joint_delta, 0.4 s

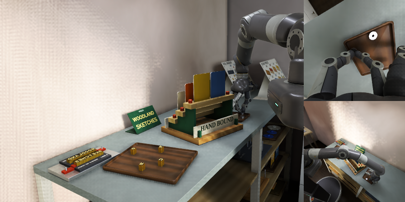R joints 71 75 -22 47 3 72 -150, 193 -732 923, -1 -1 -100, 75 66 -1, 0, tips 0 -12 176, 30 121 160, 0 11 179, -30 121 160. Torso joints 900. Base. Camera 293 763 1297, 27 -94 -21, -96 -26 -5

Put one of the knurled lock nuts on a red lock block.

R497468498516487521492500t500511496i500487509m500483493r500487509 B500500500
